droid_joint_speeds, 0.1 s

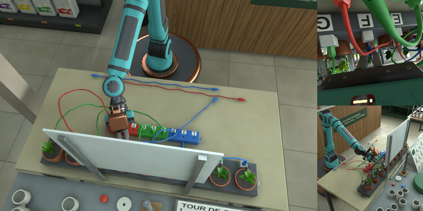R joints 7 3 113 75 25 -89, 830 -8 110, 81 31 -51, -35 93 0, 15. Camera 1138 201 1023, -48 -10 -87, -17 99 -2

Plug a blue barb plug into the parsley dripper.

[0.00, 0.02, 0.03, 0.10, -0.01, -0.11, 1.00]
